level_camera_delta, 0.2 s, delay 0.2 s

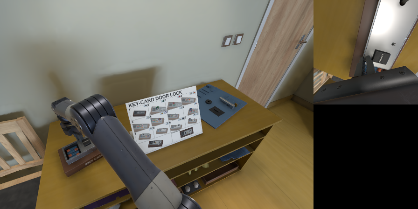R -408 644 494, 0 100 0, 94 0 -33, 8. Base. Camera 734, 0 64 77, 100 0 0

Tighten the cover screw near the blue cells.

R494501499500430501515 B500500500
